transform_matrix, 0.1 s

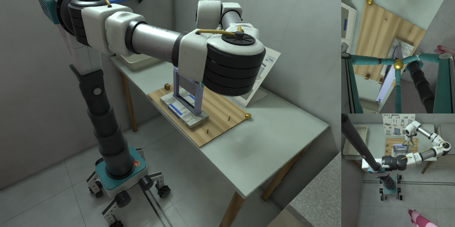R 368 -298 1038, 0 0 -100, -99 16 0, 20, tips 0 -15 166, 15 8 168, -15 8 167. Base. Camera -144 -768 1530, 43 58 -69, 79 -61 -2
matrix: -0.161 -0.987 0.002 0.368 -0.987 0.161 -0.001 -0.298 0.001 -0.002 -1.000 1.038; gripper: 0.020; thumb: 0.000 -0.015 0.166; index: 0.015 0.008 0.168; middle: -0.015 0.008 0.167
base: 0.000 0.000 0.000

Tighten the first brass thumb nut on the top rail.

matrix: -0.728 -0.686 0.004 0.368 -0.686 0.728 -0.002 -0.298 -0.002 -0.004 -1.000 1.039; gripper: 0.006; thumb: 0.000 -0.011 0.164; index: 0.006 0.006 0.164; middle: -0.008 0.004 0.163
